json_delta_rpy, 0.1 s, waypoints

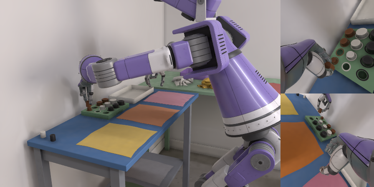R 433 -222 123, 0 0 -100, 84 54 0, 50, tips 15 14 124, 23 79 125, 6 79 125, -10 40 66. L 649 100 86, -1 0 -100, -87 49 1, 20, tips 15 -27 124, 24 -60 126, 6 -65 125, -10 -42 56. Base. Camera -226 1071 484, 49 -83 -27, -86 -50 -2

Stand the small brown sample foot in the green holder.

{"right": {"position": {"x": 0.6, "y": 0.7, "z": 0.0}, "rotation": {"roll": 0.1, "pitch": 0.2, "yaw": 0.4}, "thumb": {"thumb_x": 0.1, "thumb_y": -0.2, "thumb_z": 0.0}, "index": {"index_x": 0.0, "index_y": 0.2, "index_z": 0.0}, "ring": {"ring_x": 0.0, "ring_y": 0.0, "ring_z": 0.1}}, "left": {"position": {"x": 8.0, "y": -21.5, "z": 0.5}, "rotation": {"roll": -0.1, "pitch": -0.4, "yaw": 2.2}, "grip": 0.05, "thumb": {"thumb_x": 1.0, "thumb_y": -12.0, "thumb_z": -3.0}, "index": {"index_x": -0.2, "index_y": 5.3, "index_z": -1.0}, "middle": {"middle_x": -0.2, "middle_y": 5.2, "middle_z": -2.6}, "ring": {"ring_x": 0.0, "ring_y": 0.0, "ring_z": -0.1}}, "base": {"forward": -0.2, "left": -0.4, "turn_left": 0.0}}
